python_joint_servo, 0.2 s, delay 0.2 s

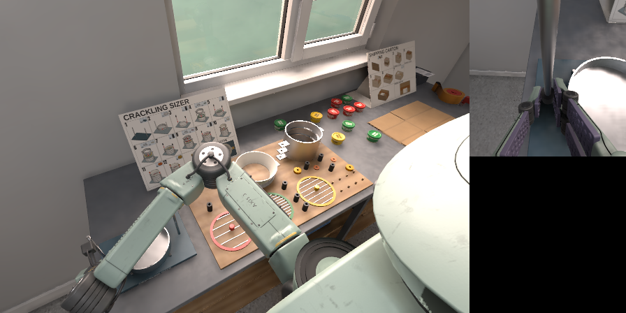R joints -3 101 -98 117 -123 98 117, 608 387 51, 68 3 -73, 5 -100 0, 17. Torso joints 602. Base. Camera 180 211 736, 64 -35 -69, -48 -88 0
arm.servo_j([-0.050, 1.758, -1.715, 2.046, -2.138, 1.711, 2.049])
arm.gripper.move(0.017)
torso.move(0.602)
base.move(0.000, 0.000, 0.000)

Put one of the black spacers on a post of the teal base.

arm.servo_j([-0.052, 1.746, -1.728, 2.046, -2.148, 1.705, 2.054])
arm.gripper.move(0.011)
